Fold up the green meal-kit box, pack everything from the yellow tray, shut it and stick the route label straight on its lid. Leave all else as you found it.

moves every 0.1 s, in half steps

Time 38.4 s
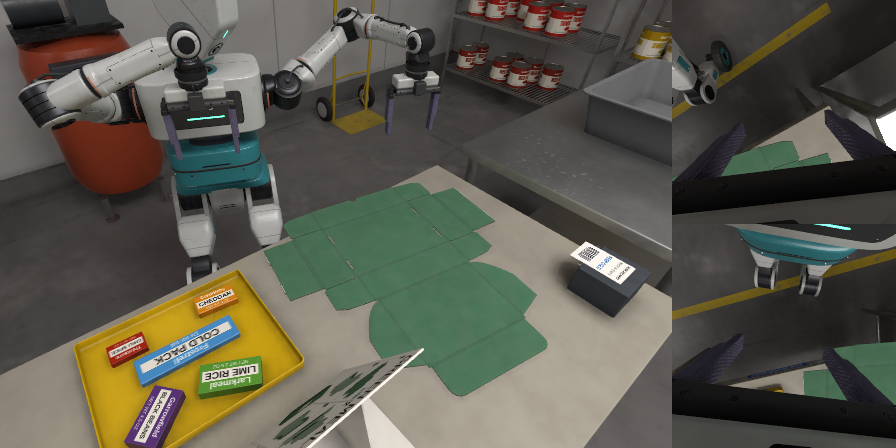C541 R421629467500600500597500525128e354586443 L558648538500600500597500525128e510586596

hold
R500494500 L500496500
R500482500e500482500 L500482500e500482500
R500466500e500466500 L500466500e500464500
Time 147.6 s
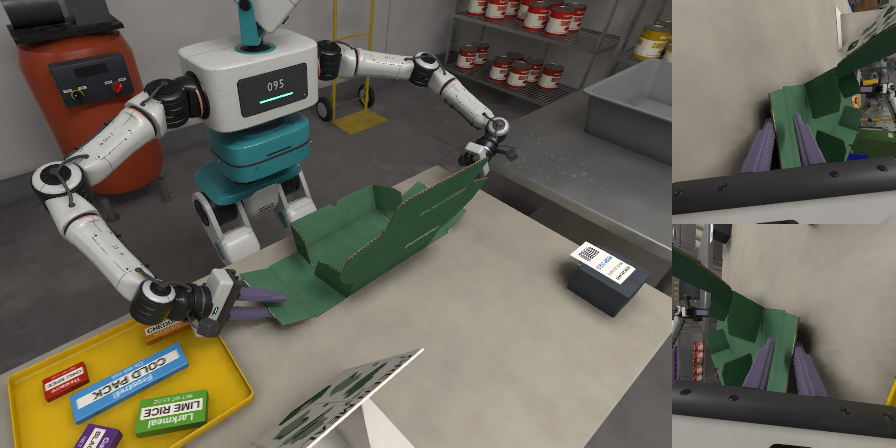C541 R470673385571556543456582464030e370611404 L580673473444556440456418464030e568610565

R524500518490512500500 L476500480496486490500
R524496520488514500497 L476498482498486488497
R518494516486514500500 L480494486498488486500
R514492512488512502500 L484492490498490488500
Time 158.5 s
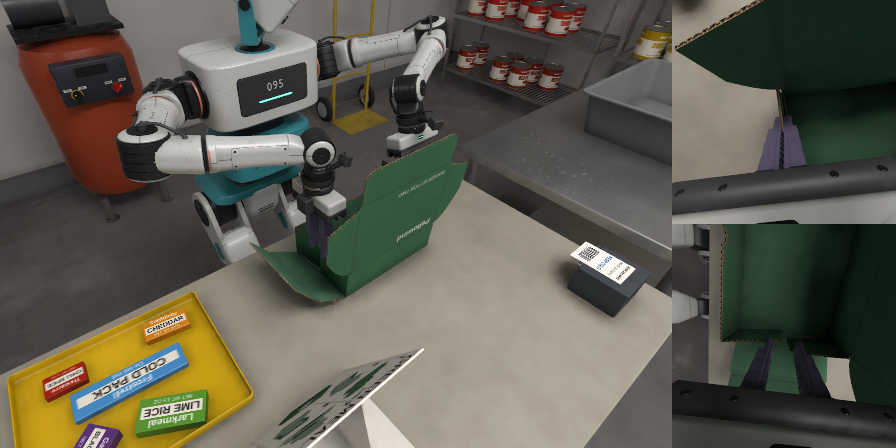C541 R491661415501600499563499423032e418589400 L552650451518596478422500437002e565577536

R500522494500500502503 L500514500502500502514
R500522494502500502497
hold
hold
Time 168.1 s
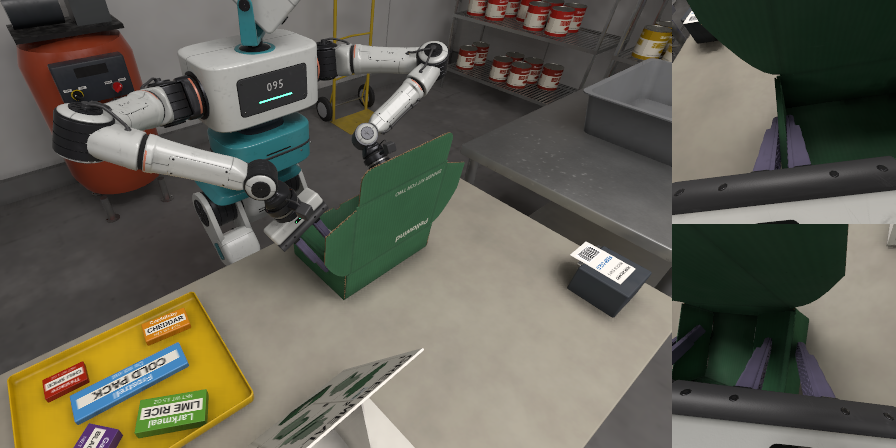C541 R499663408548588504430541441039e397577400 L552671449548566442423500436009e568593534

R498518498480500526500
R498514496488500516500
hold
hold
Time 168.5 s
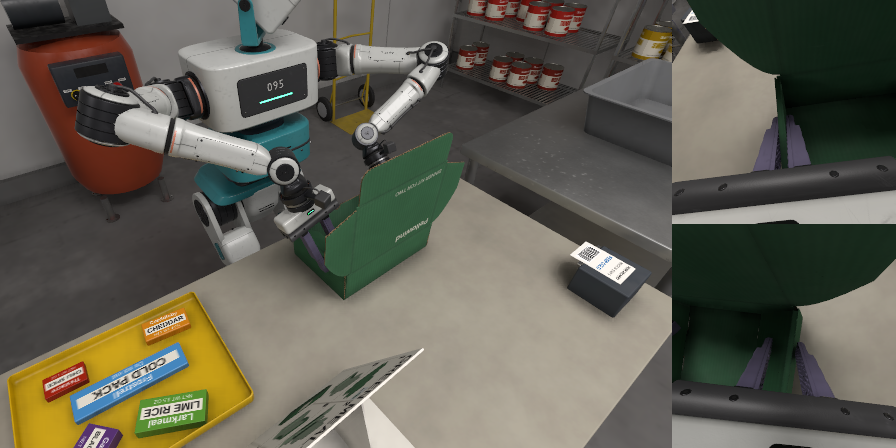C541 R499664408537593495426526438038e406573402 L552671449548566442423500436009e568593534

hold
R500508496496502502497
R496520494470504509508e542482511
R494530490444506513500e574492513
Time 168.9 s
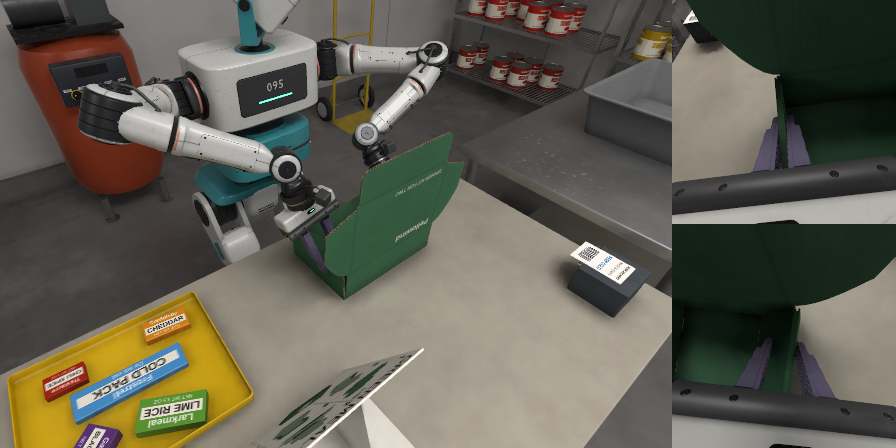C541 R499666408535593486425518437036e409571403 L552671449548566442423500436009e568593535

R494534486432506507500e586514512
R494532484434502495500
R496528484444498489500
R498524486458496487465
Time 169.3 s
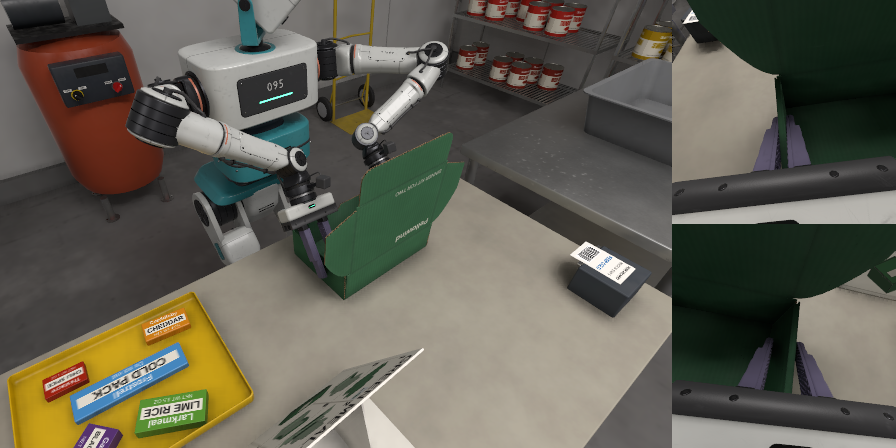C541 R498671406536575445424490436036e426576405 L552671449548566442423500436009e568593534

R494522488476500494500
R492516488492502500500
hold
hold
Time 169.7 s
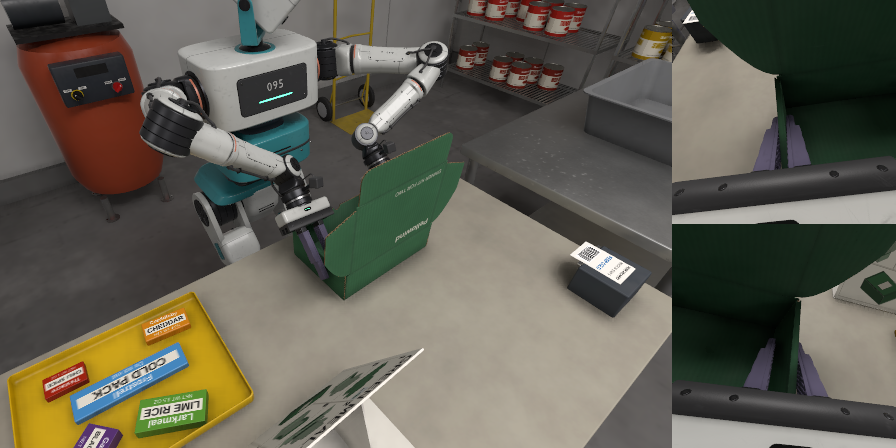C541 R498672406542567439424489436028e429579405 L551671449548566442423500436009e568593534

hold
R498514494496504508500
R500514498500506502500
R502514498502506496500
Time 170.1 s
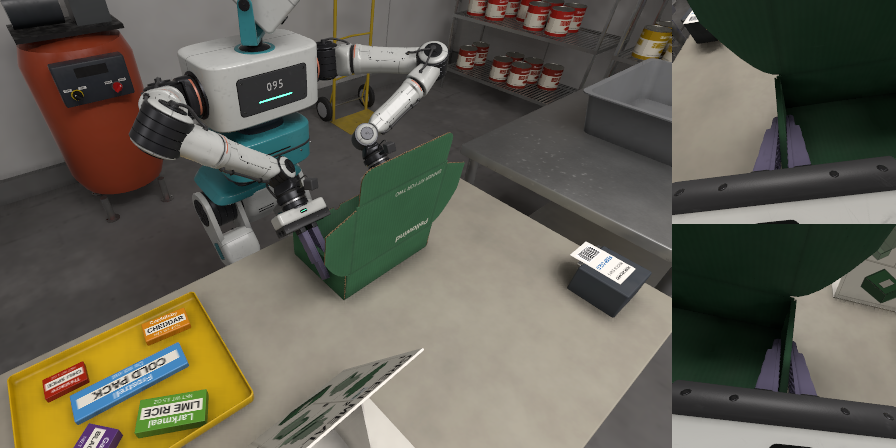C541 R497672405545567441425494435010e425580404 L552671449548566442423500436009e568593534

R502516498504506494500
R502516498502504496500
hold
hold
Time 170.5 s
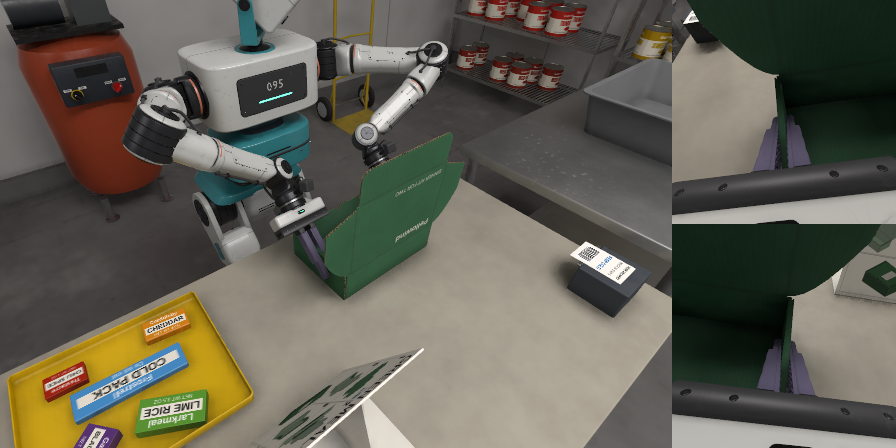C541 R497672405547567443423500436009e423581402 L552671449548566442423500436009e568593534

R502516498500500500500
R504520498500500500506 L502524502502500502506
R504526496 L504532498
R506532494 L506538496
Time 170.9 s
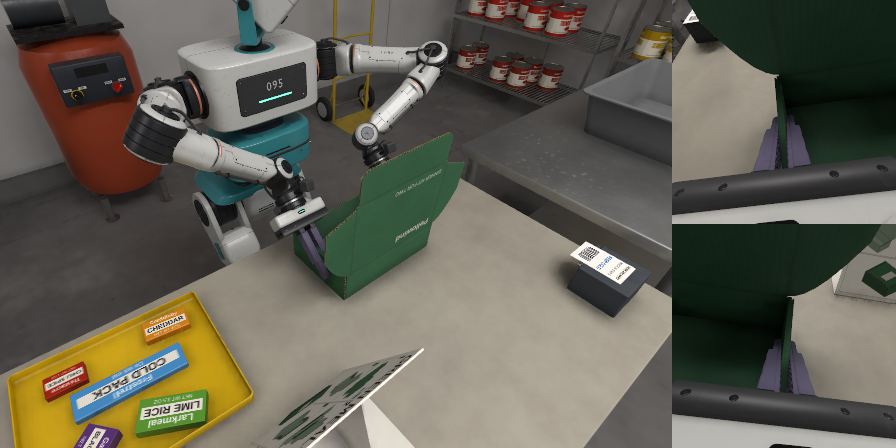C541 R497672405547567443423499436009e423581402 L552671449548566442423500436009e568594534

R506540492 L506546496
R506538492 L506544496
R506538492 L506546496
R506540492 L506544496
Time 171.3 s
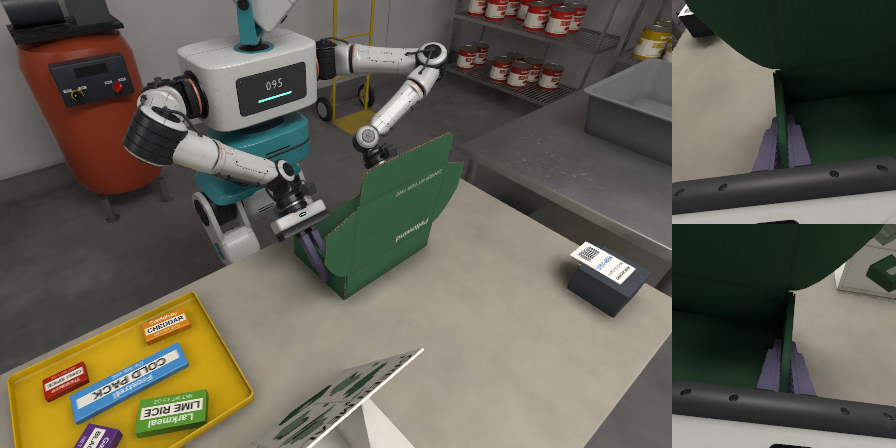C541 R497675405546570444423499436010e423582402 L551674449547568444423500436010e568594534

L508540494
hold
hold
R508534490492500494516 L508536494494500494516
Le498524488
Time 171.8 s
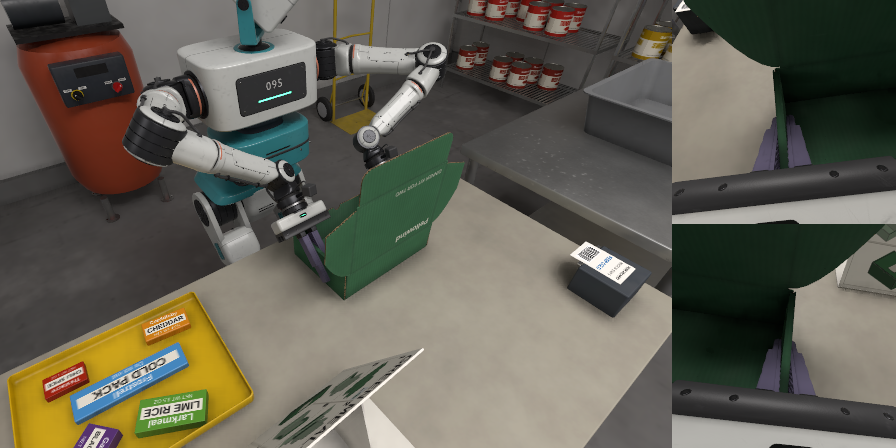C541 R497675405545570445423500436009e423583402 L551675449546569444423500436009e568595534

hold
hold
hold
hold
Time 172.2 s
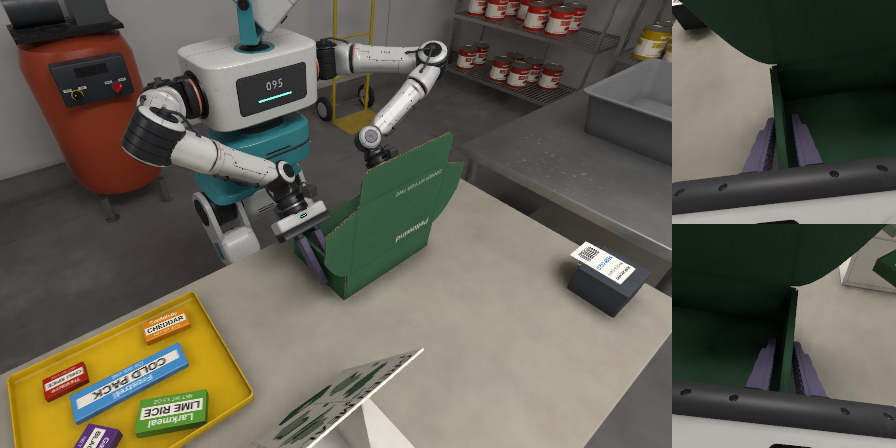C541 R497676406545572447424501435026e422582402 L551676449543571445422499437025e568593534

R506524484486504492514 L516528496492496488514
R502508486 L514512498
R500490488484504492505 L512492500492496488505
R498472492488504494500 L506474504494498490500
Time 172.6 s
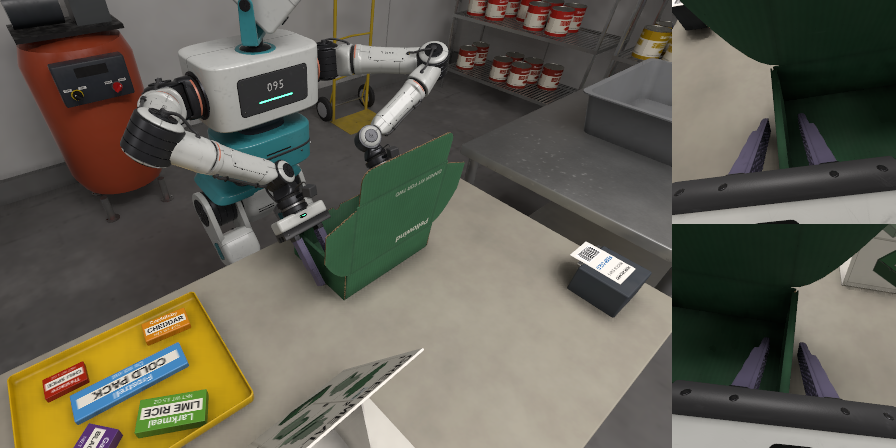C541 R498676406546572447424501435045e421582402 L551675449544571445422499437045e568593535

R494456502494504498518 L498460508498498496517
R478432518504502506500e476440512 L486434524506498504500e498450522
R461410529512502512516e448416517 L477414542514498510516e497428536
R446398525514500512500e418418518 L479402554514500510500e493430558
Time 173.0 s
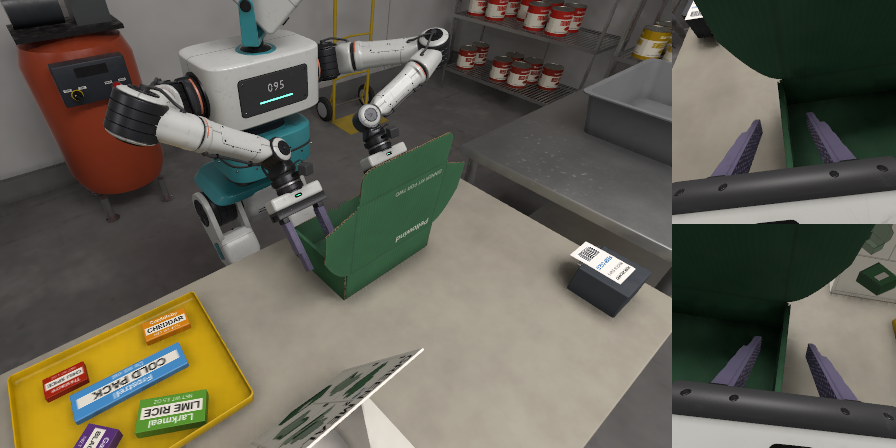C541 R493661409542575448423499436079e415570404 L548661455543574449423500436078e567583540

R436400511514500510516e392432520 L489402558514500510517
R430402503512500510500e382452524 L495402560514498510500
R430402501512500510516e382468526 L497402560514498510516
R430400501512500510500e387484528 L497400560514500510500
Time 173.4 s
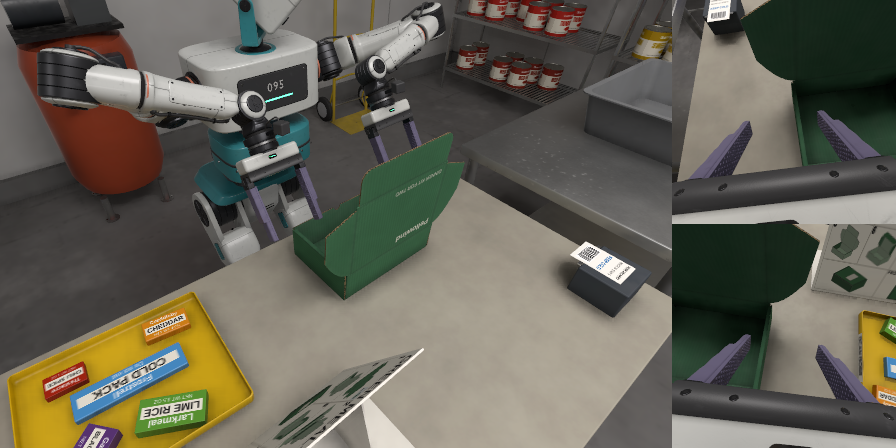C541 R478638410536582456423499436112e389559409 L547638468537582456423500436112e565572558

R430400501514500510516e399496530 L497400560514500512516
R430400501514500510500 L497400562514500512500
R434404501512500510500 L495404558512500510500
R458440501508500506500 L495440538508500506500
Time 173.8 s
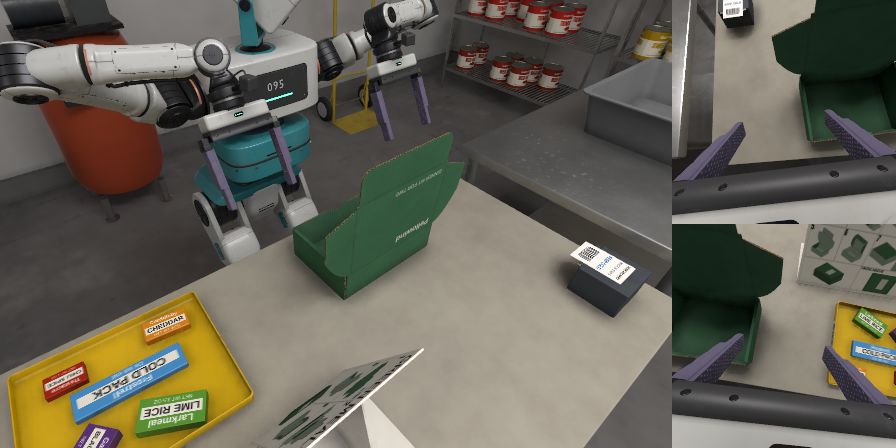C541 R462616410530588464424499436128e369560415 L546616481531588463423500436128e561568571

R486480502 L498480514
hold
hold
R487532466508502508485
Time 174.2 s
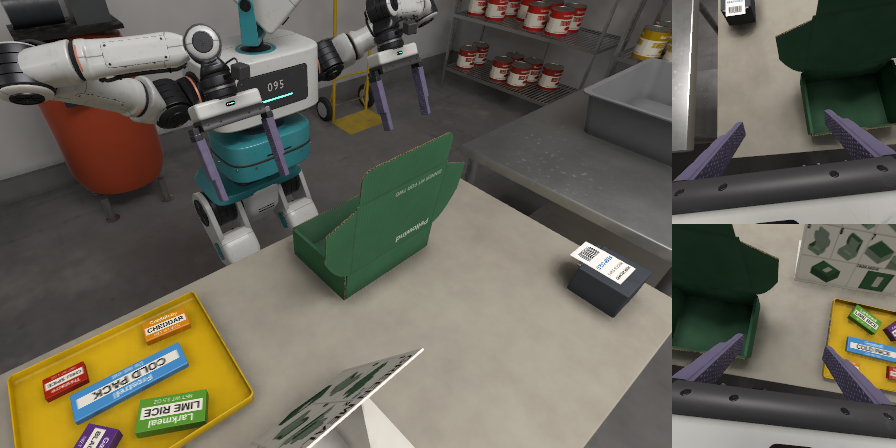C541 R460614411529589465424500436128e368560416 L546613483530589465423500436128e561568572

R471564431516502514470
R466578417520504514500e486546482
R465576419518504512460
R467572421518504514467
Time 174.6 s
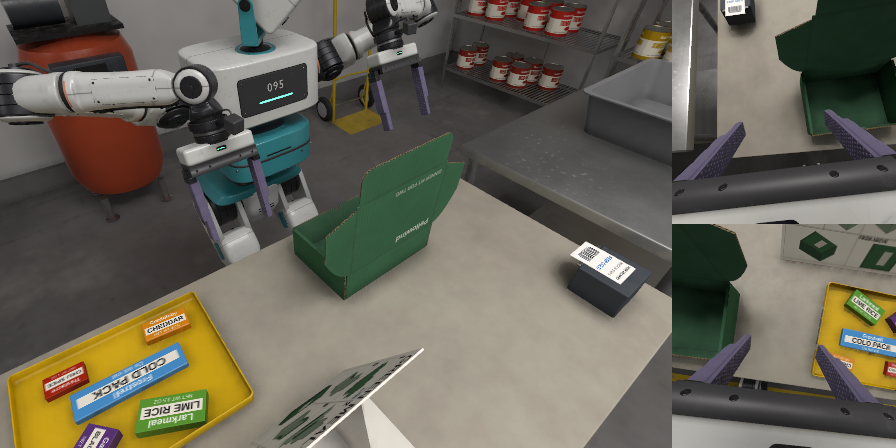C541 R453629394518596477422500437094e366570411 L546613483530589465423500436128e561568572

R467572421518504514473e512538478
R467574421516504514500
R467574421516504514485
R469576425516502514500
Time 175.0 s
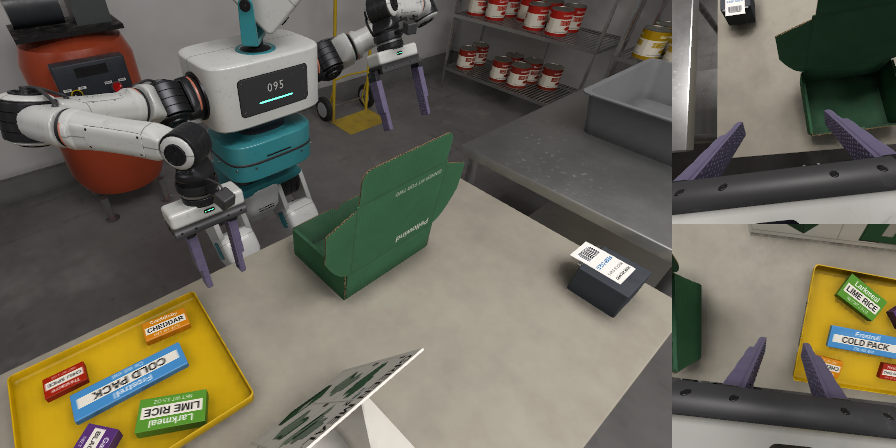C541 R446646377507599491420500440051e370577407 L546613483530589465423500436128e561568572

R473582433514502512488e536536475
R481594452510502508500e528542479
R489598472504502504500e522534484
R496562488
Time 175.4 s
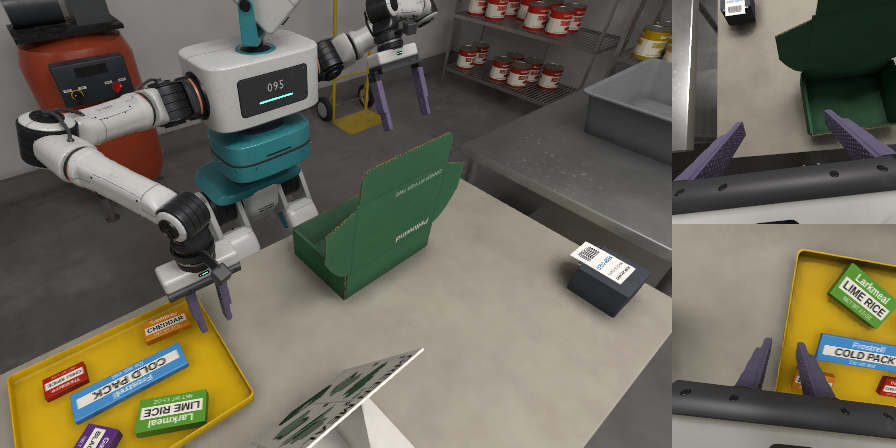C541 R441666366499600501419500441039e377584402 L546614483530589465423500436128e561568572

hold
hold
hold
hold
hold
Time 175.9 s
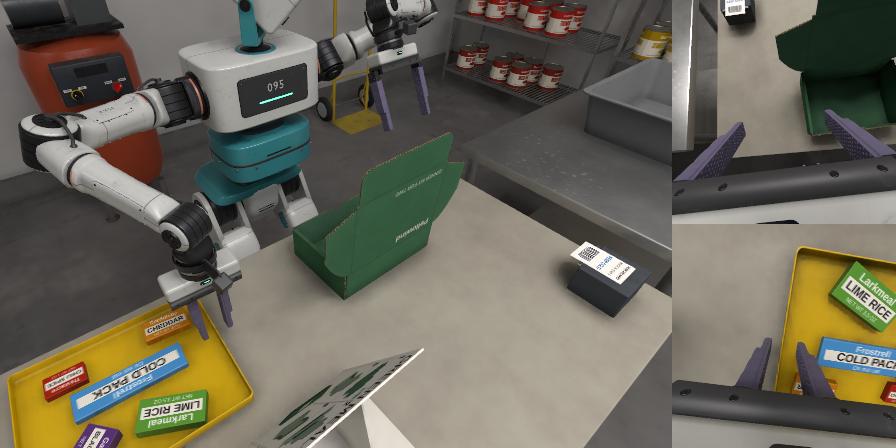C541 R441668365500600499419499441039e377585402 L546614483530589465423500436128e561568571

hold
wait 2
R502522500500500500489
R502544498500500500480
R502546498
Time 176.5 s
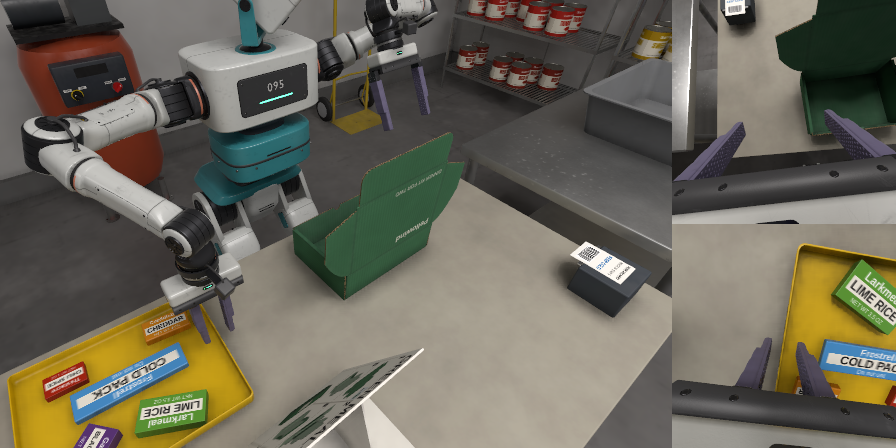C541 R441673365499600500419499441039e378587401 L546614483530589465423500436128e561568571

R502534500
R500518500
hold
hold
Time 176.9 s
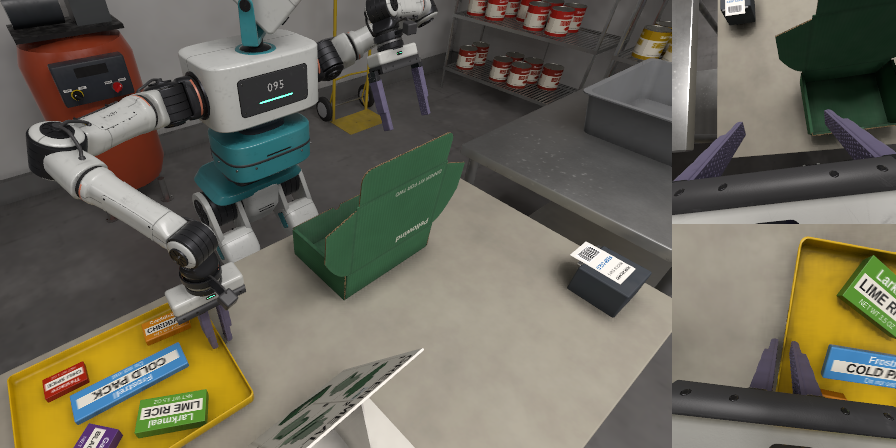C541 R441678365500600499419499441019e379588401 L546614483530589465423500436128e561568571

R500500500500500500480
hold
hold
hold
R500500500
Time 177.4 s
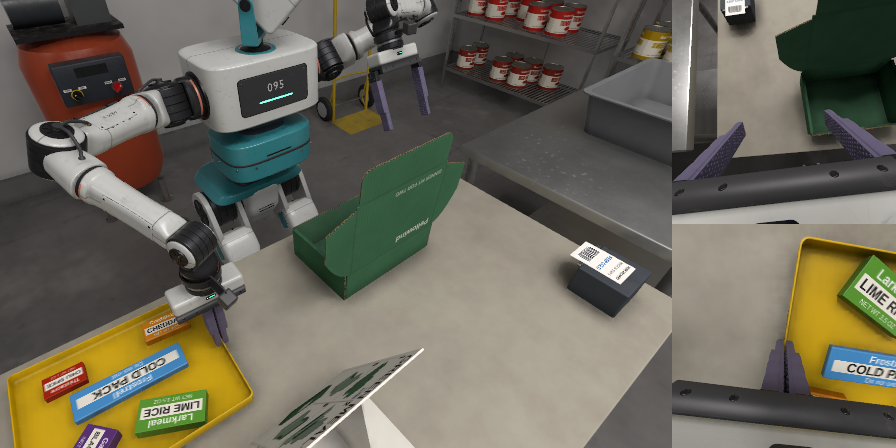C541 R441678365500600500419499441003e379588401 L546614483530589465423500436128e561568572

R506500504
R514500512
R530500523
R539500529
